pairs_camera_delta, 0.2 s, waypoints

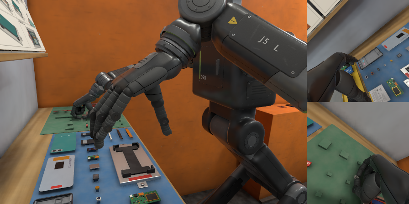R -350 88 981, -8 97 21, -97 -3 -23, 0, tips 18 36 106, 19 56 107, 7 43 68, -10 40 60, -21 40 54. L -32 52 344, -2 97 23, 95 -5 30, 96, tips 15 12 123, 21 -106 124, 4 -106 125, -13 -107 122, -28 -104 102. Base. Camera 316, 3 -97 -23

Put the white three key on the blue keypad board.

R: thumb thumb_x=+0 thumb_y=+3 thumb_z=-2 index index_x=+0 index_y=-3 index_z=-2 middle middle_x=+0 middle_y=+0 middle_z=-3 ring ring_x=+0 ring_y=+1 ring_z=-3 little little_x=+0 little_y=+0 little_z=-1 | L: position x=+1 y=+0 z=+0 rotation rx=+0.0 ry=-0.1 rz=+0.2 | base forward=+1 left=+0 turn_left=+0.0
